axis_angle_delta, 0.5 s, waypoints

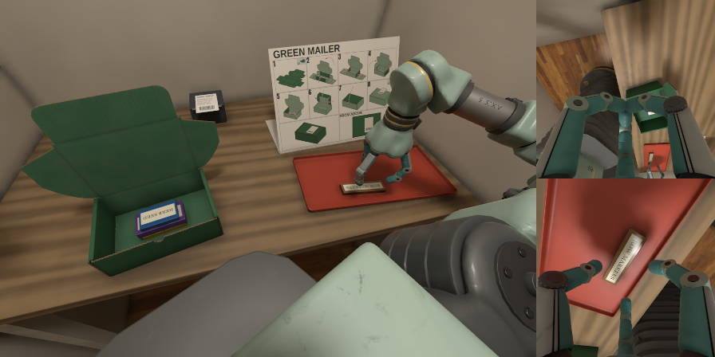R 248 -489 879, 0 0 -100, -86 51 0, 72, tips 0 -44 147, 38 22 146, -38 22 147. L 492 253 1117, 0 0 -100, 100 -5 0, 0, tips 0 8 133, 7 -4 133, -6 -4 133. Base. Head -36 49. Camera 87 -47 1302, 53 -39 -75, -59 -81 0

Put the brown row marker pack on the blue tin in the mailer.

right position: -0.1 -0.1 -6.2; rotation: 0.07 -0.06 -1.00 0.5; gripper: 7.2; thumb: 0.0 0.0 0.0; index: 0.0 0.0 0.1; middle: -0.1 -0.1 0.0
left position: 0.0 0.0 0.0; thumb: 0.0 -0.3 -0.2; index: -0.4 0.2 -0.3; middle: 0.4 0.3 -0.3
base: 0.0 0.0 0.0
head: 0.1 0.0
